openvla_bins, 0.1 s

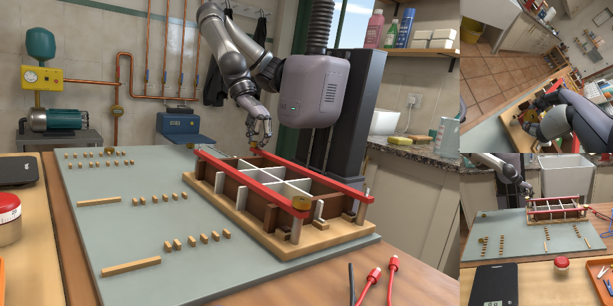R 64 -29 776, -12 96 26, 71 26 -65, 18, tips 13 24 104, 21 55 105, 5 56 105, -8 36 47. Base. Camera 261, 12 -96 -25

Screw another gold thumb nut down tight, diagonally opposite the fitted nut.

128 128 128 130 112 124 62 128 125 129 128 130 128 128 130 128 128 128 128 128 128 128
